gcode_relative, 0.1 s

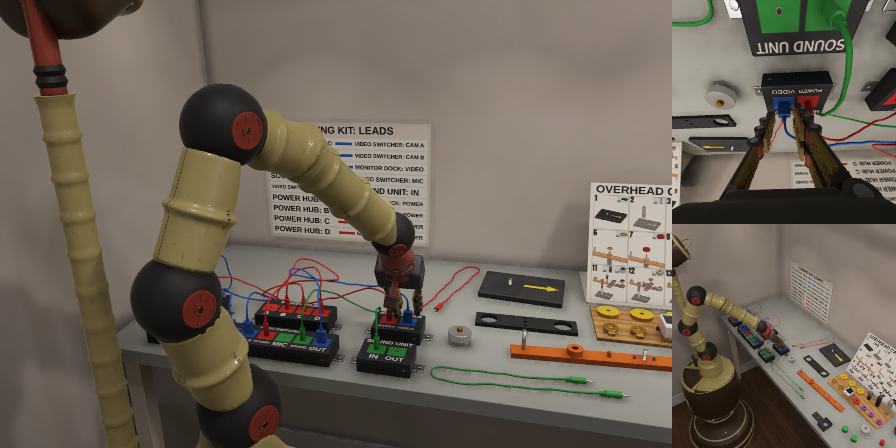R 524 -109 896, 57 7 -82, -13 99 0, 29. Base. Camera -564 -446 1489, 86 40 -33, 41 -91 -4

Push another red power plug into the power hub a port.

G91 G1 X-9.8 Y-0.4 Z9.2 A-0.2 B2.8 C0.0 S20.8
